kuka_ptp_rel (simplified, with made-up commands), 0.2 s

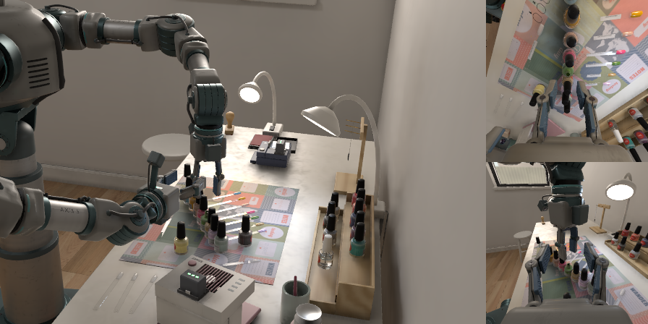R joints 61 71 -92 111 23 33 -142, 456 -171 173, 39 92 -2, 92 -39 1, 60. L joints 97 0 -107 75 -82 75 8, 492 -89 111, -1 0 -100, 91 41 -1, 35. Torso joints 324. Base. Camera 601 -1226 684, -2 92 -40, 100 4 4

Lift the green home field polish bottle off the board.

L: PTP_REL {A1 -1.83, A2 -0.38, A3 -1.09, A4 -0.96, A5 -1.22, A6 -1.45, A7 -0.24}
